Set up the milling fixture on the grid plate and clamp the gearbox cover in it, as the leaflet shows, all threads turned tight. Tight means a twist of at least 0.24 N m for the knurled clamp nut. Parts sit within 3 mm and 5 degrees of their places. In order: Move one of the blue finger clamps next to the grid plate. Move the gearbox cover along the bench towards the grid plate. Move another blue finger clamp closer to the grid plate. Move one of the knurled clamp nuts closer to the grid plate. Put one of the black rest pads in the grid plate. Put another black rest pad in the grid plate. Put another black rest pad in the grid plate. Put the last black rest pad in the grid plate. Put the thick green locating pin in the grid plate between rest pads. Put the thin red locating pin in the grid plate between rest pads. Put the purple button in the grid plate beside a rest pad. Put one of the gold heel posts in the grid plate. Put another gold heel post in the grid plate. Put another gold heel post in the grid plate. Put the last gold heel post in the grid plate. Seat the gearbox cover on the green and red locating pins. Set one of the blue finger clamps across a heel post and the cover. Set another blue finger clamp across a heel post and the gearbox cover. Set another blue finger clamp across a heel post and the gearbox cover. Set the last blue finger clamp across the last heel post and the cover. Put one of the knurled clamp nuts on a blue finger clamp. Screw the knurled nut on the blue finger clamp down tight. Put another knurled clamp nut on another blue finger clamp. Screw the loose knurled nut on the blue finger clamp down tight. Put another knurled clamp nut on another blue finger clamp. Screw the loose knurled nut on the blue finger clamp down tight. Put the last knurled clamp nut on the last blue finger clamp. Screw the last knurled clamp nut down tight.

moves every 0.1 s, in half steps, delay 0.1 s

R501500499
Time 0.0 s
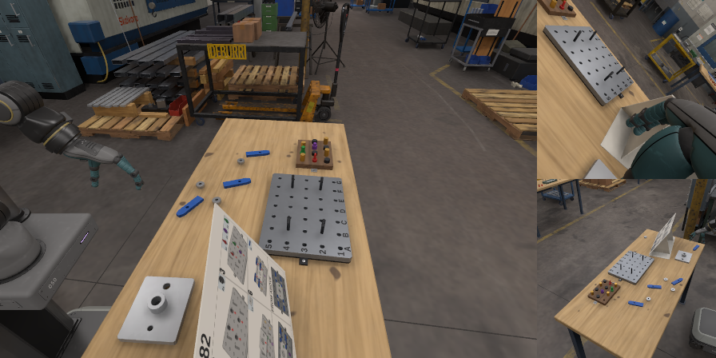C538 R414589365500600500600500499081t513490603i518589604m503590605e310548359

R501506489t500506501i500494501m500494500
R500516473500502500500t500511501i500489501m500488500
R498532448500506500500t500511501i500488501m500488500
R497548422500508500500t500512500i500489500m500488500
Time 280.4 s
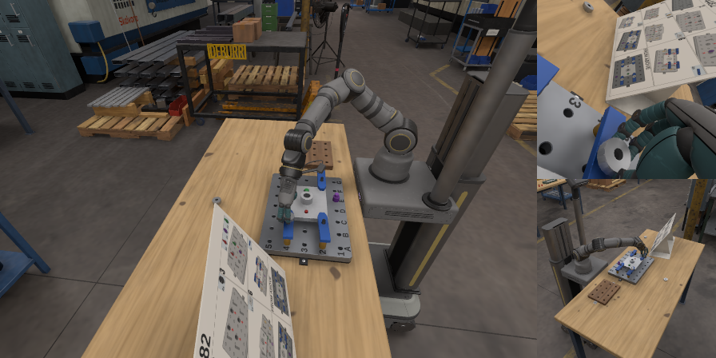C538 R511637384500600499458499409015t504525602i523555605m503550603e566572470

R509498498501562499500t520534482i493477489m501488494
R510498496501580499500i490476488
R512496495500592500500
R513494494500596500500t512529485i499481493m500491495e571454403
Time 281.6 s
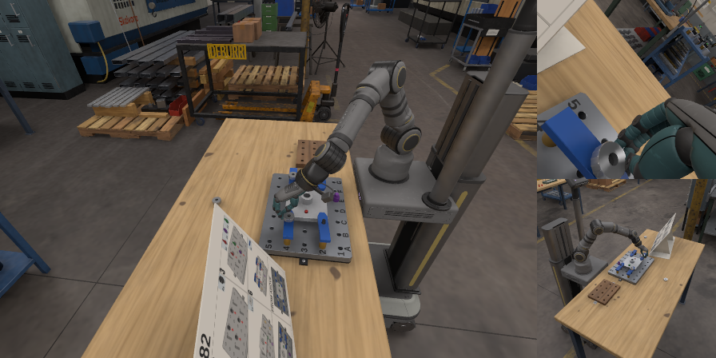C538 R510637386500600500401500510000t503544597i520548605m506545604e583558440

R515496487500546500500t513520488m497481489
R515498487500546500500m497480489
R515498487499546499500t513520488i494479490
R516498488499546499500t514520487m497479488
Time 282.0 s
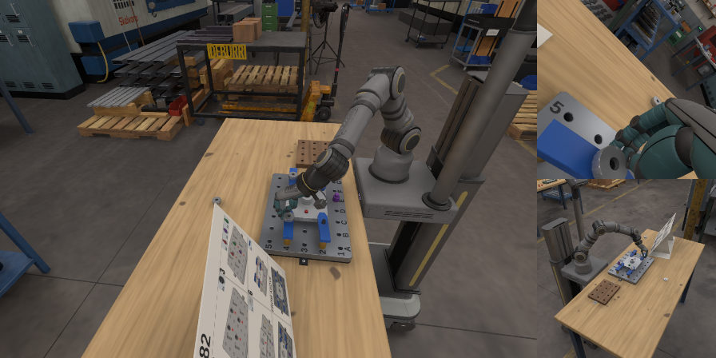C538 R510637386500600500407500537000t503546597i521546605m506546605e580561435

R516498488499546499500i494479490
R516498488500548500500t514520487i494479489m497478487
R516498491500548500500t514519488
R516498491500548500500
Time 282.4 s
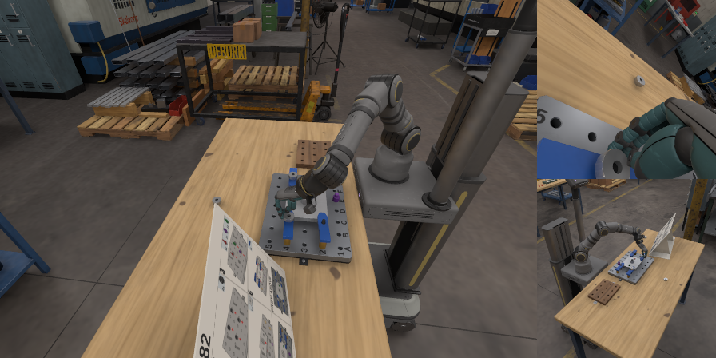C538 R510637385500600500419500558000t503549596i520545606m506547606e578564432

R516498491499546499500m497477487
R518498490500544497500i494480489
R519498491500532497500
Rt513514491i494481490m496476486
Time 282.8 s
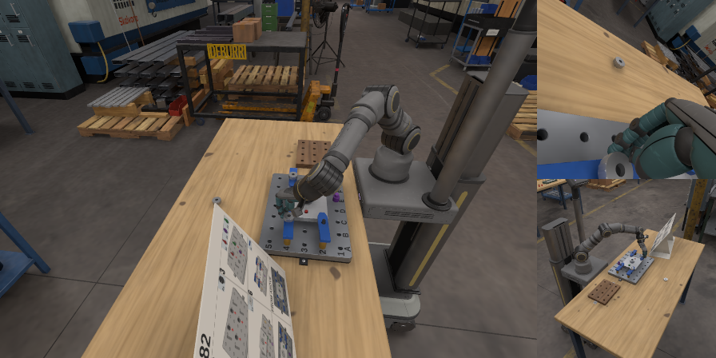C538 R509636385499600500438499578000t503552595i520543605m506547606e576570427

R519498491499506499500
hold
Rt511506497i495485493m496480489
R504498502500500500500t510500501i496489495m497484492
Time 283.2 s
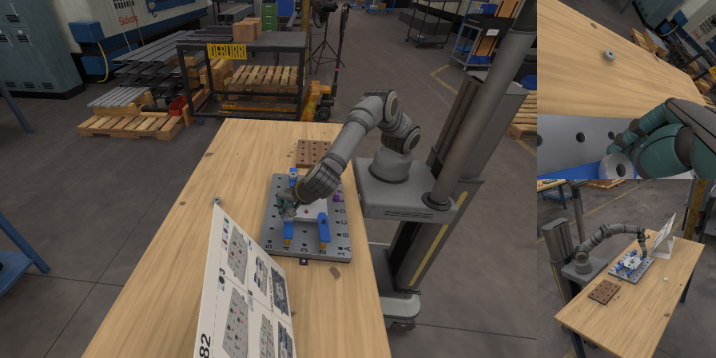C538 R509636386499600500445499583000t504553595i521542605m507547607e575572425

Rt510493505i497492497m497488494
Rt509487506i498496498m498491496
R507496499t510485507i499499500m500494498
hold
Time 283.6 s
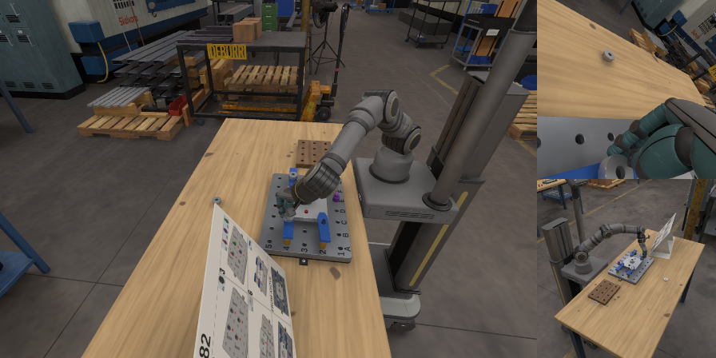C538 R509636386499600500445499583000t503548596i520542605m506547607e575572425

Rt510490506i499497499m499492497
R506498495500494500500t510504499i497489495m497484491
R505492493500488500500t511516490i495482490m496477485
R506484495500480500500t512519487i495481489m495476484
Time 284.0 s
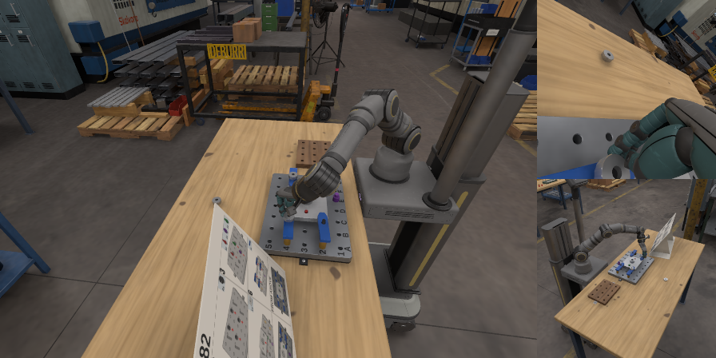C538 R509636386498600501443499582000t505548597i519542605m508546607e575571426

R506476495499472499500i495481489
R509472495499470499500t513516489i495483490
R510474496499474499500t513516490i495484491
R510482496500482500500t513515491i496487492
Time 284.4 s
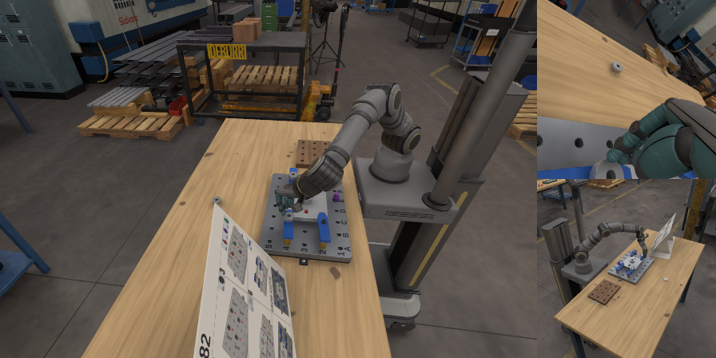C538 R510633386499600500431499573000t504551595i516528598m507545606e577567429

R504490499500490500500t512513492i500498499m496479486
R500496503t513514491
Rt512511494i500502502m497481489
Rt511504498i501504502m497485491
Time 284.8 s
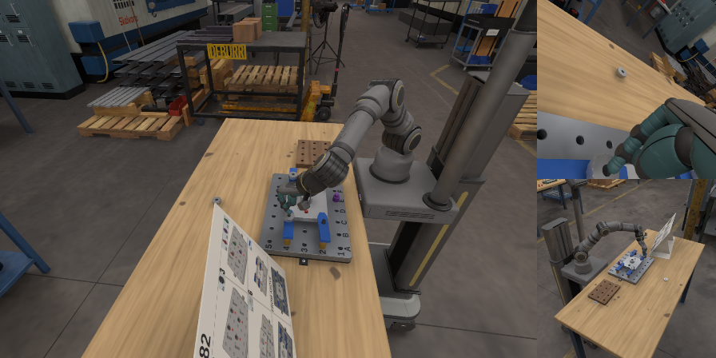C538 R510632385499600500428499570000t503551595i516528598m506545606e578566429

Rt511498502i502506504m498489494
R500498503500498500500t508496503i502507504m499491496
R501500501500492500500t507487505i503514505m499501499
R501500501500482500500t506471507i504526505m501516501
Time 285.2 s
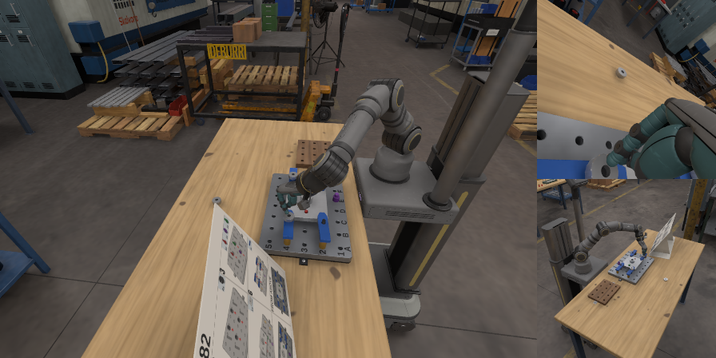C538 R510631385499600500428499569000t503547597i518534602m507545607e578566429

R500500500500472500500t508462506i504534503m499526501
R500498500500464500500i501523501m499521500
R501498499500456500500t504483501i499513499
R503498500499452499500
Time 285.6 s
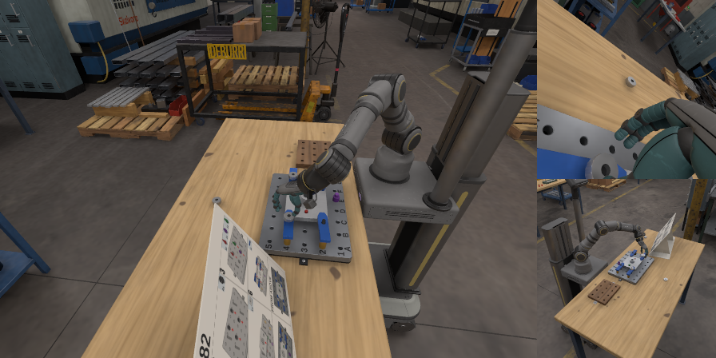C538 R510631385499600500416499554044t511511603i521566606m506569607e581562433

R503500500499452499500m500501499
R503498500500452500500t501500501m500500499
R501500499500452500500
R501498501500452500500m499499499
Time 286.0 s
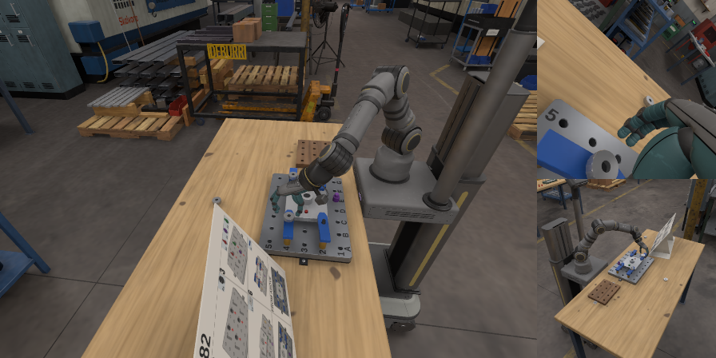C538 R511632385499600500405499532047t512509604i520568606m506569606e583559437

R501500501500452500500t500501500
R501498501500452500500
R501500499500452500500
R501498499499452499500
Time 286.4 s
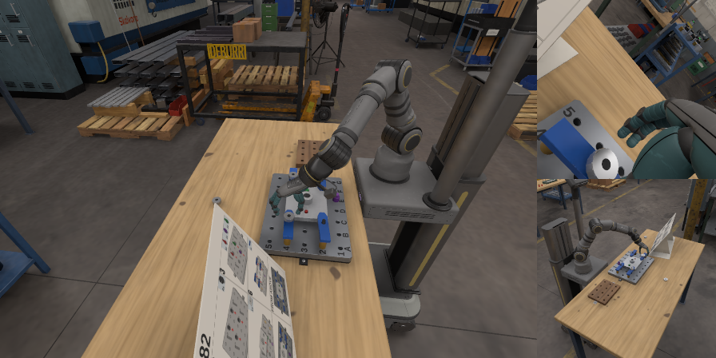C538 R511632384499600500400499504046t512510604i520568606m505568605e585556441

R501498501500452500500
R501498501500450500500
R501500501500452500500
R500498500500452500500
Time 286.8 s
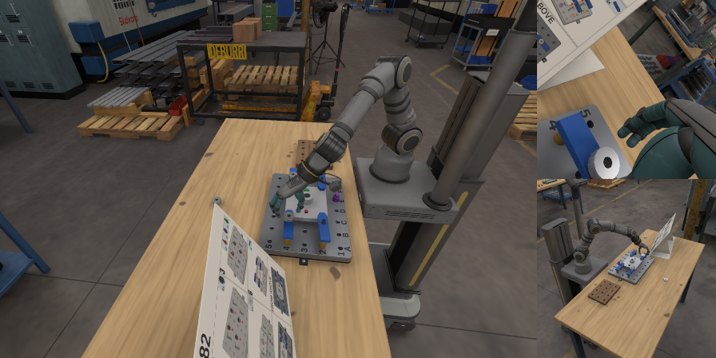C538 R511632384500600500403500476046t512510604i520568606m505568605e586555445

R501500499500454500500
R501500499500458500500
R500500500499466499500
R501502501499476499500
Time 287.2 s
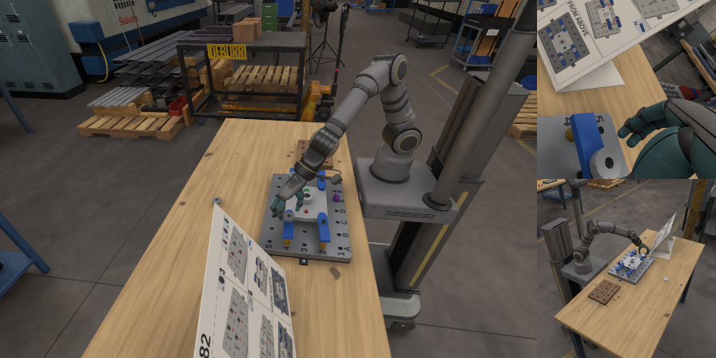C538 R512632384500600500412500452046t512510604i520568606m505568605e585555450

R500510503500486500500
R500518503
R499524501
R499524501
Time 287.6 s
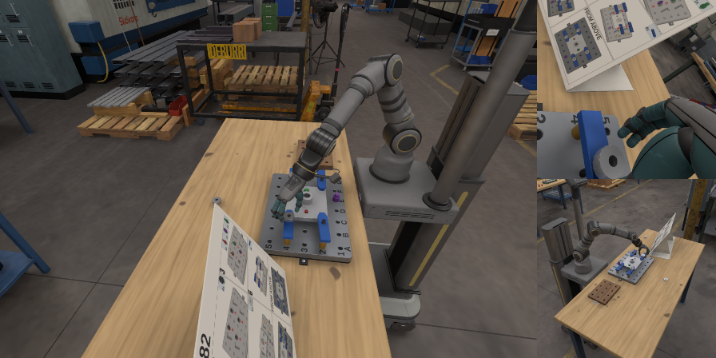C538 R512634384500600500417500445046t512510604i520568606m505568605e583556452

hold
R501508501
hold
hold
